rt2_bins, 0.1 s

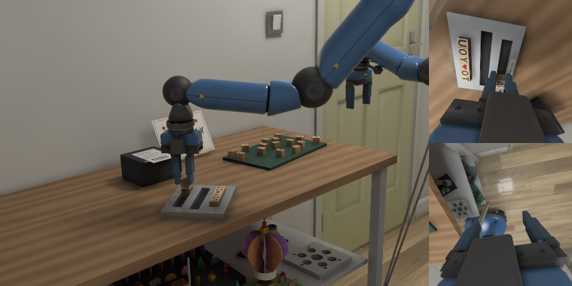R 549 -291 98, 0 0 -100, 0 -100 0, 94. L 463 603 62, -1 0 -100, 81 58 -1, 21. Base. Camera -536 1363 505, 73 -63 -27, -66 -75 -4

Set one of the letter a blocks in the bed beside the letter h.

0 128 128 128 128 128 128 0 128 128 128 128 128 129 254 128 128 128
